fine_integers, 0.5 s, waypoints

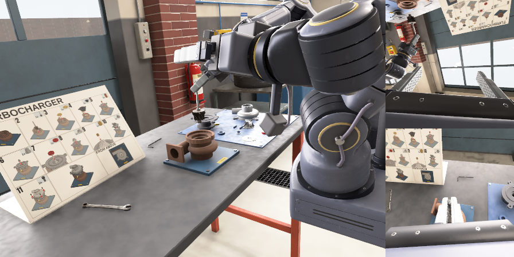R 486 91 239, 74 20 -64, 26 -97 0, 5. L 213 386 351, 94 -34 -7, 35 90 27, 110. Base. Camera -55 775 394, 61 -73 -32, -78 -61 -10
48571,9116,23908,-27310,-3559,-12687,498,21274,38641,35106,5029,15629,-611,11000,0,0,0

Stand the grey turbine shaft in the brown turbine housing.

48331,10053,16704,-27282,-3572,-12676,0,21298,38607,35114,5044,15617,-608,11000,-4,-12,1
